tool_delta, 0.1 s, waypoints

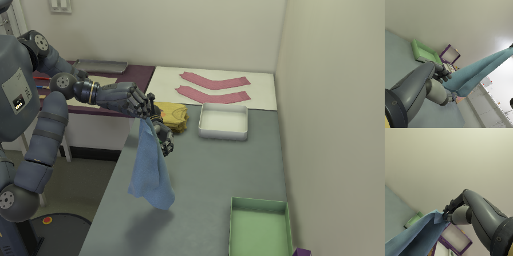R -131 601 866, 61 79 -6, 79 -60 14, 0, tips 14 37 126, 22 51 126, 4 52 128, -13 47 122, -28 49 109. L -126 851 1014, -35 3 -94, -94 2 35, 40, tips 15 -20 124, 21 -74 125, 4 -75 125, -13 -74 122, -28 -76 109. Base. Camera 1042, 1 60 80, 100 -1 0

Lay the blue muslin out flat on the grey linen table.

R500500500t503528489i497487494m501489494r500500500l500500500 L495490538498512498501t500500500i500500500m500500500r500500500l500501500 B500500500
